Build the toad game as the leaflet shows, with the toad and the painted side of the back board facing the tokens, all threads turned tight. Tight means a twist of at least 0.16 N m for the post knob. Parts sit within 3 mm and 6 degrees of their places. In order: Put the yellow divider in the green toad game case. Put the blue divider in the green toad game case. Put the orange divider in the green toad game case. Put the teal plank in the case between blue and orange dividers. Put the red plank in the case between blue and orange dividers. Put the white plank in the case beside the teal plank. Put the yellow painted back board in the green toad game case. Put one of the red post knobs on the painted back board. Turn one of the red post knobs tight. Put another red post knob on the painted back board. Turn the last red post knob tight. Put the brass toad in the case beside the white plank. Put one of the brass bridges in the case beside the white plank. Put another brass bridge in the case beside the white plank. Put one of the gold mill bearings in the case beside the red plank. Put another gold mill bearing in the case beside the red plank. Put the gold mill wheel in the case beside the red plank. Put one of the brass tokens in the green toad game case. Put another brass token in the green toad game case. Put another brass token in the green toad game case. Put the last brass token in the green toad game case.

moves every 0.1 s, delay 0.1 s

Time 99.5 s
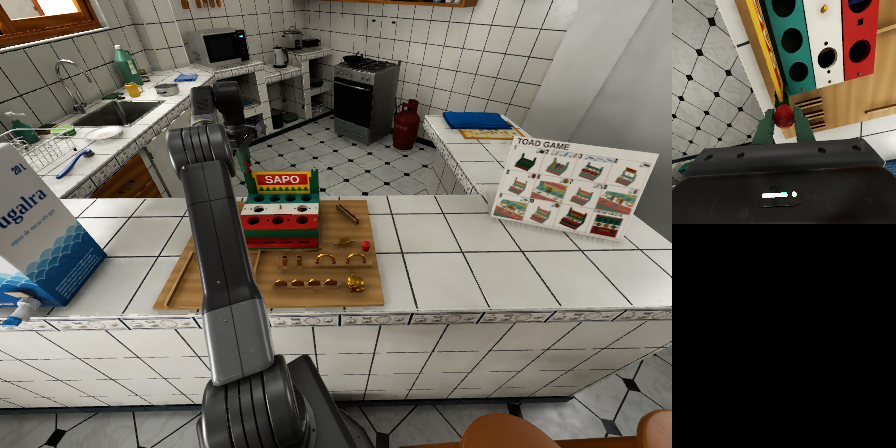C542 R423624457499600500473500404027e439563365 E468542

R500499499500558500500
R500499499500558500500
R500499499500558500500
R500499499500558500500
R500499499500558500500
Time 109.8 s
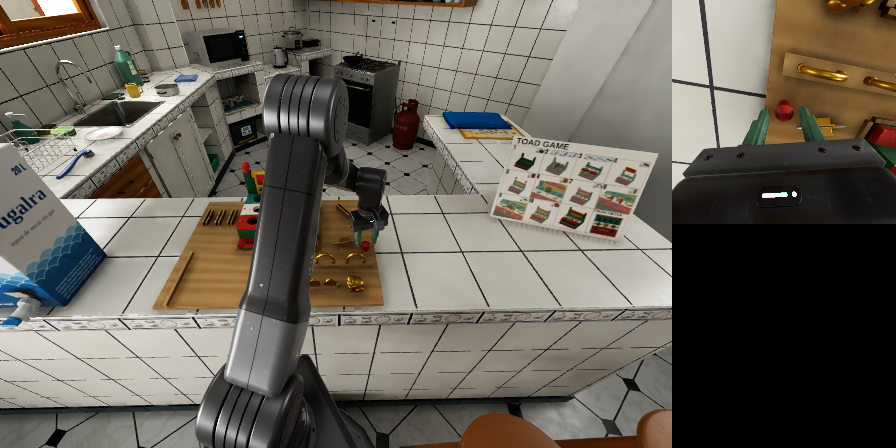C542 R525663404500600500404500472044e490538347 E468542

R500509498
hold
hold
R499499499500500500460
R499499499500500500460
R499499499500500500460
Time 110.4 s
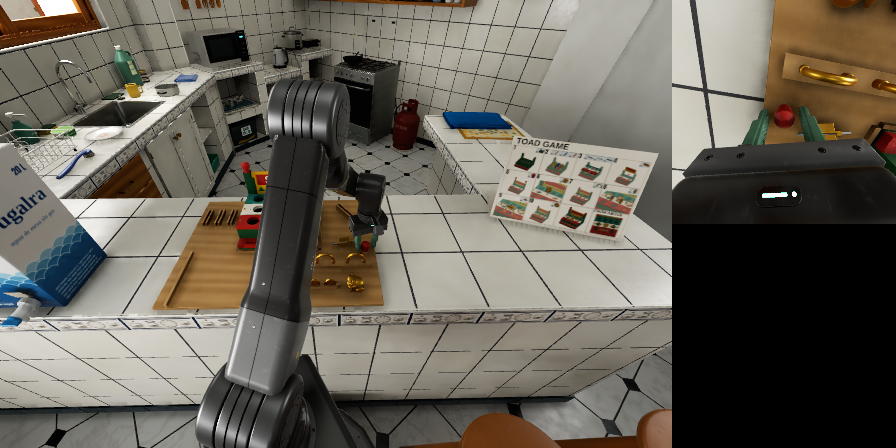C542 R525666403500600500404500472044e491540349 E468542

R500499499500500500460
hold
hold
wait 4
R498491500501497500500
R496481503501491500500
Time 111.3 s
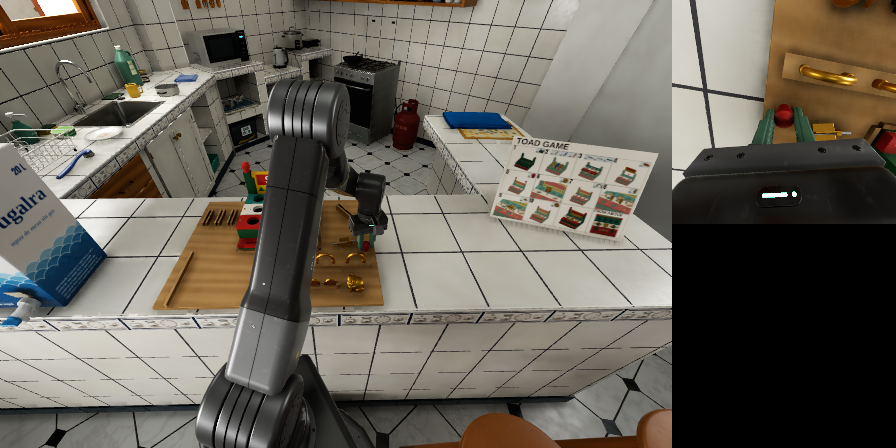C542 R525666403500600500404500472027e491540349 E468542

R491470509500478500500
R485462515500466500500
R480455521500457500500
R477452525500453500500
R475452528500451500500
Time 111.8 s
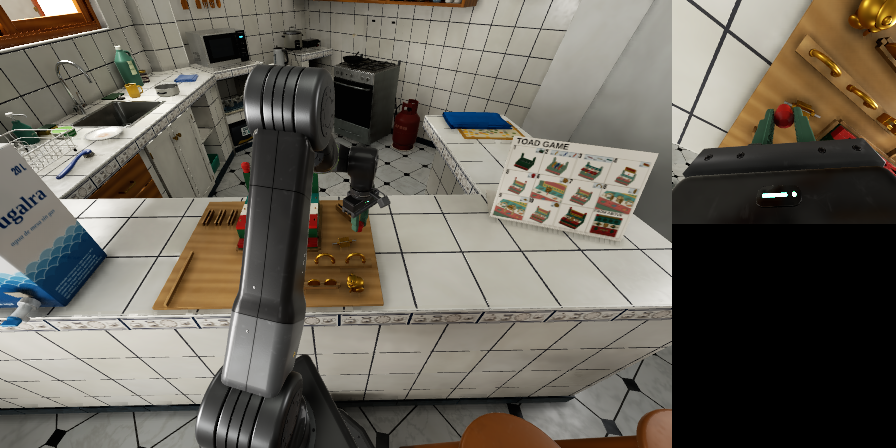C542 R518648411500600500433500425027e486535344 E468542

R474454530500450500500
R472456532500450500500
R470458534500450500500
R468461537500450500500
R467464540500450500500
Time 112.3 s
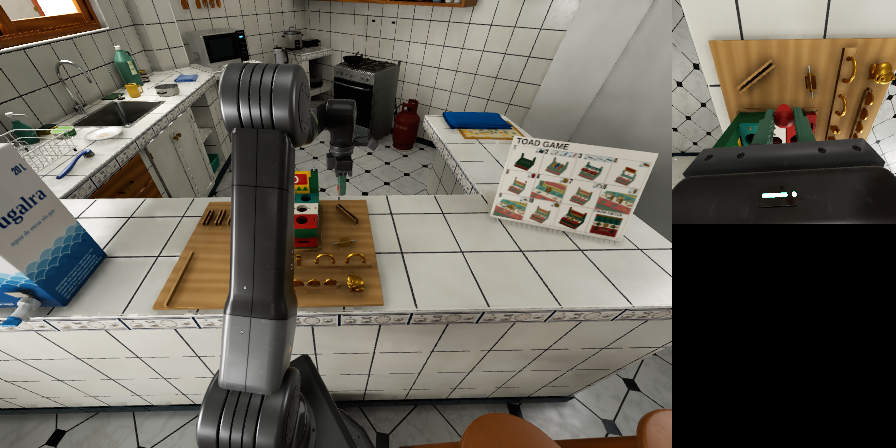C542 R503624429500600500519499402027e478534345 E468542

R466471542501450501500
R466478543501451501500
R468489541500453500500
R472500536500457500500
R480510526501466500500
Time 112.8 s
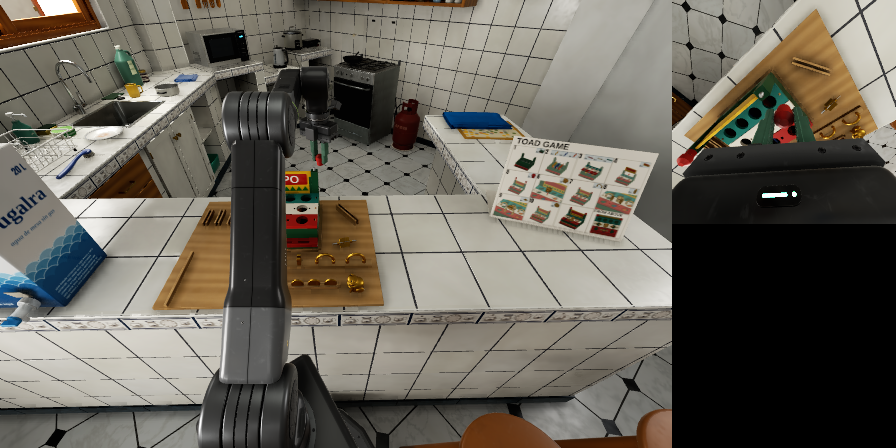C542 R486613451501600499588499453027e470547358 E468542

R488514516501475501500
R494511507501485501500
R498508502500494500500
hold
hold
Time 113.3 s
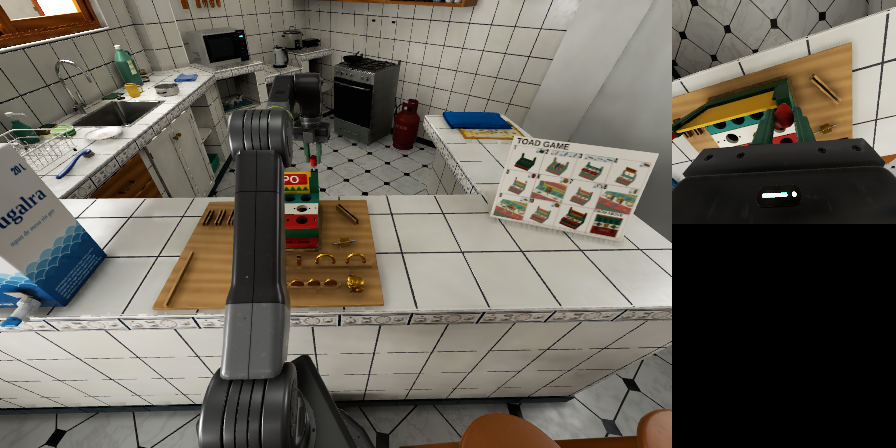C542 R481619458500600500599500483027e467556366 E468542

R500499498501500500500
hold
hold
R500501499499500500500
R500503499
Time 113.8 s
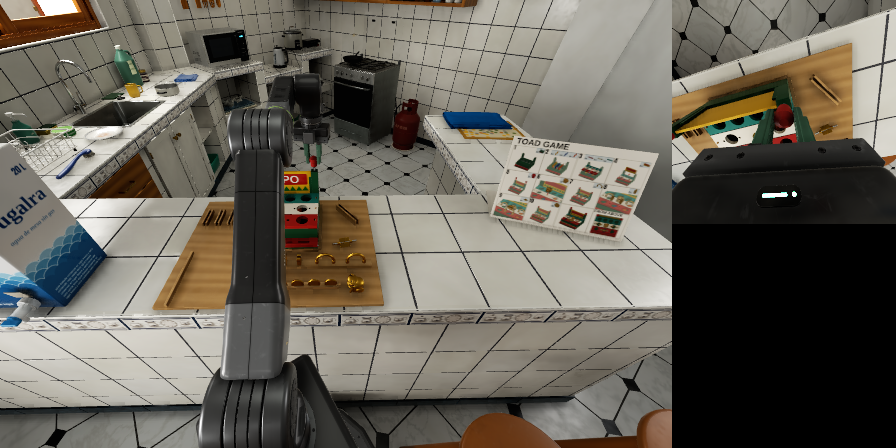C542 R481619458500600500599500483027e467556366 E468542

R500505499
R500504498
R500504498
R500504498
R499506499
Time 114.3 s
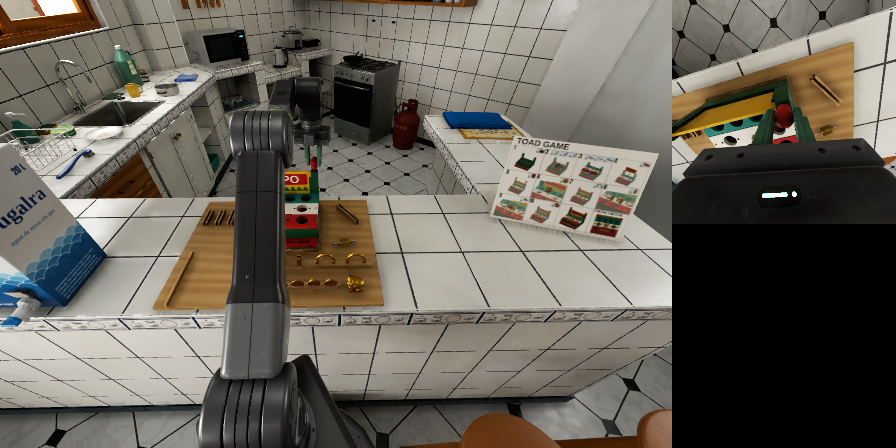C542 R481622458500600499599500483027e468557367 E468542

R499506499
hold
hold
hold
R500500499500511500500
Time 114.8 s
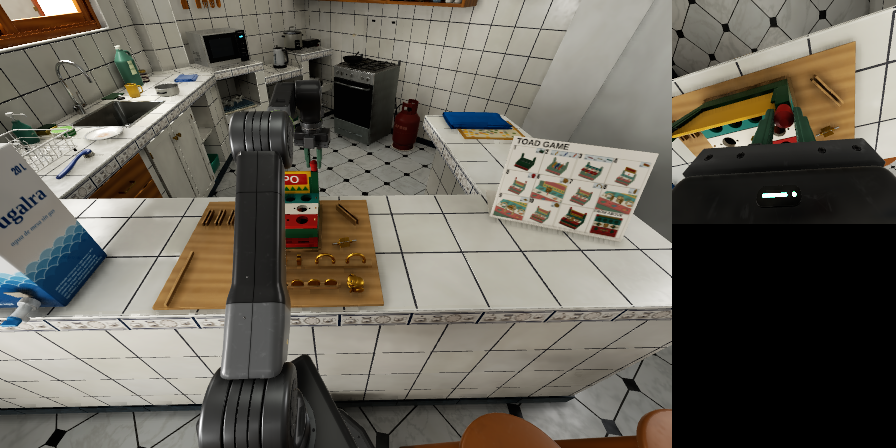C542 R481623458500600499599500483027e467557367 E468542

R500500499500525500500
R500500499501541500500
R500500499501552500500
R500500499500557500500
R500500499500558500500
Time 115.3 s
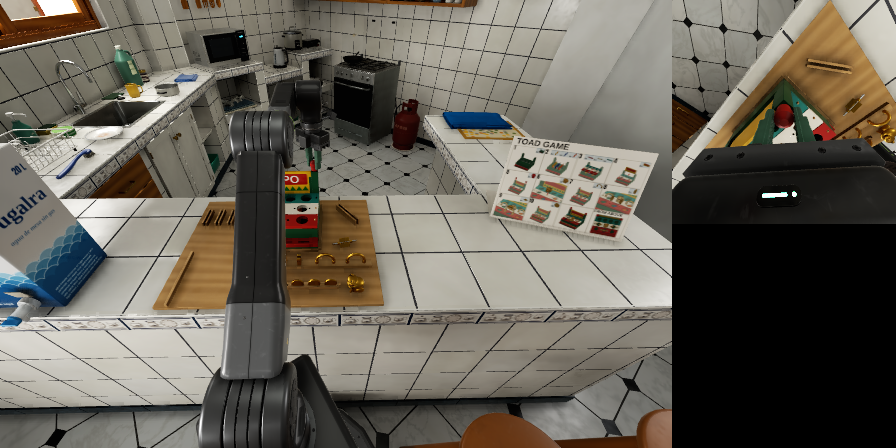C542 R481623458500600499561500421027e468557367 E468542

R500500499500558500500
R500500499500558500500
R500500499500558500500
R500500499500558500500
R500500499500558500500
